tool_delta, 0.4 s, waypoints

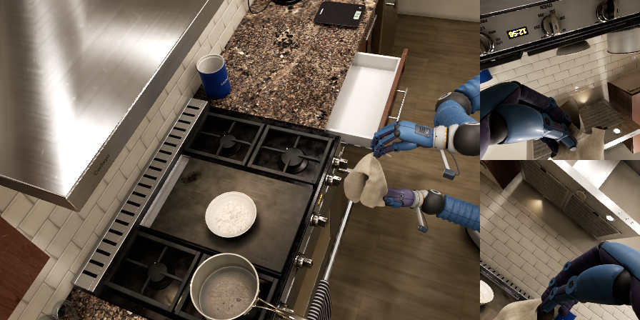R 209 1039 763, -71 69 15, -64 -72 28, 0, tips 14 32 145, 21 40 142, 6 45 143, -10 39 136. L 248 1295 762, -42 -82 -39, 87 -25 -42, 0, tips 14 -37 143, 23 -48 142, 6 -48 141, -10 -43 138. Camera 2310, -14 79 60, 99 17 0

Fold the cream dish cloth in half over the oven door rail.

R494498501499500500500t503527496i498487492m499490495r500500500 L501500512507495500500t502481497i498511496m500506498r500500500
